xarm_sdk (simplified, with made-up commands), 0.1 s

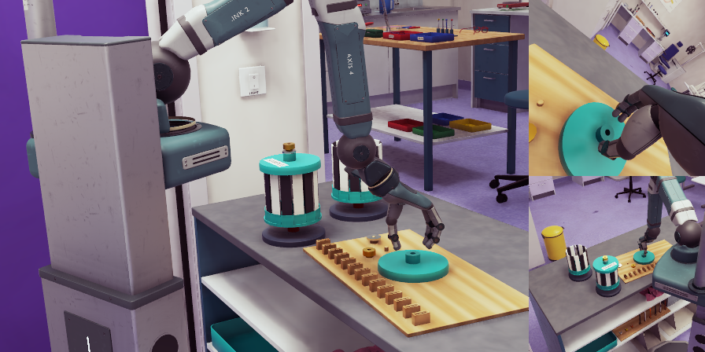R 434 -295 66, 0 0 -100, 77 -64 0, 47, tips 15 16 124, 21 78 125, 4 78 125. Base. Camera -900 -1119 628, 71 65 -25, 66 -75 -6
arm.set_servo_cartesian([433.8, -294.6, 66.1, -180.0, 0.0, 49.9])
arm.set_gripper_position(420)
arm.move_thumb(15.2, 15.8, 124.2)
arm.move_index(20.8, 78.0, 125.1)
arm.move_middle(4.3, 78.4, 125.1)
base.move(0.0, 0.0, 0.0)

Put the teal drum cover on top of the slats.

arm.set_servo_cartesian([434.1, -295.2, 64.7, -180.0, 0.1, 49.8])
arm.set_gripper_position(422)
arm.move_thumb(15.3, 15.5, 124.2)
arm.move_index(20.8, 78.5, 125.1)
arm.move_middle(4.4, 78.1, 125.1)
base.move(-0.1, 0.0, 0.0)
